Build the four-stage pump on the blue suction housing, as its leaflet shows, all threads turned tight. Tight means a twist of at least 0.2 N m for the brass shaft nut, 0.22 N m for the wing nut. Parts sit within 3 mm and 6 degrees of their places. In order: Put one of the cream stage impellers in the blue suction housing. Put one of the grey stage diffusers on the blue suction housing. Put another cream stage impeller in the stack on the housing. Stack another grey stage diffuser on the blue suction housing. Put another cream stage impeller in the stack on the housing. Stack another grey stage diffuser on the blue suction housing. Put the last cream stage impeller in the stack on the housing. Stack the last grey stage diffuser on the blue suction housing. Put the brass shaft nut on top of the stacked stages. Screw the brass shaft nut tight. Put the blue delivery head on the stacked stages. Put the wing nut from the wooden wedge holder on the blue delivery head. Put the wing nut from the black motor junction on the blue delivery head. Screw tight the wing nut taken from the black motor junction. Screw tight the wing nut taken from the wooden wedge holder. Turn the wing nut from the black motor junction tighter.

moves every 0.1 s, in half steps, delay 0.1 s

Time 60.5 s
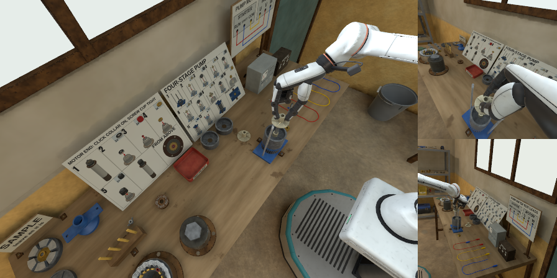C556 R559640364487591462404497526006t522547676i523584678m509564589r485561580l469559572e654564299

R503512499
R501510498
R500508500
R502510501
R503510499
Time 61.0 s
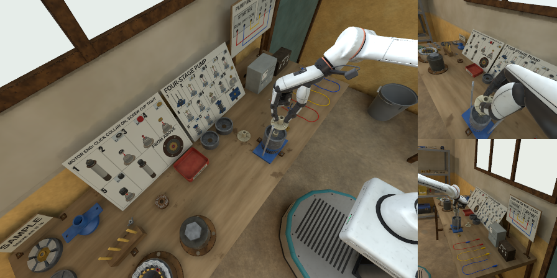C556 R559643364487591462404497526006t522547676i523584678m509564589r485561580l469559572e654564299

R501510498
R501510498
Rt504519494i502482494
hold
hold
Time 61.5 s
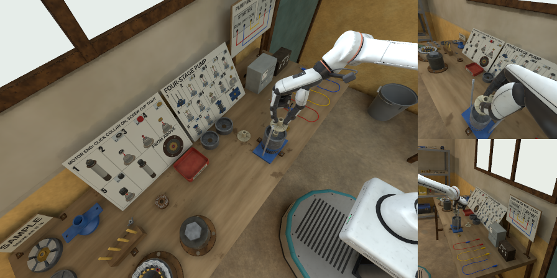C556 R559646364487591462404497526006t523547676i523584678m509564589r485561580l469559572e654564299

R502522501
R502546501
R500558500
R500552500
R500542500
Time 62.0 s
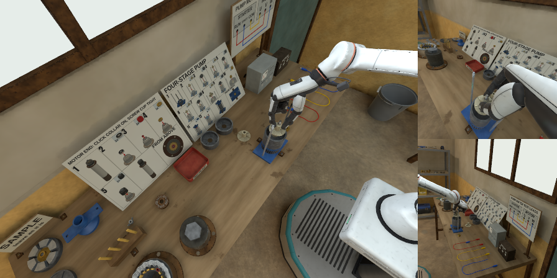C556 R559655364487591462403497526006t523547676i522583678m509564589r485561580l469559572e652565301

R501532498500500500500t501515496i502487496
Rt500505499i501496499
Rt500499500i500501500
R501500498t500499500i500501500
Rt500499500i499502500
